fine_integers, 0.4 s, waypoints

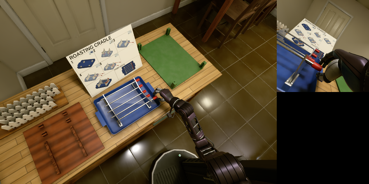R 100 -588 870, 31 -44 -84, 15 -85 51, 21, tips 13 22 104, 20 56 105, 5 56 105, -8 34 54, -18 33 49. Base. Camera 375 -308 1695, -20 -37 -91, -94 35 6
10046,-58838,87005,25947,3134,3560,2121,1283,2229,10420,2027,5594,10490,528,5626,10534,-812,3381,5424,-1828,3347,4893,0,0,0

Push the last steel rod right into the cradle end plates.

10808,-59224,88554,25724,4054,4359,2095,1278,2272,10436,2032,5559,10499,525,5619,10537,-813,3387,5489,-1782,3306,5018,-3,-2,6
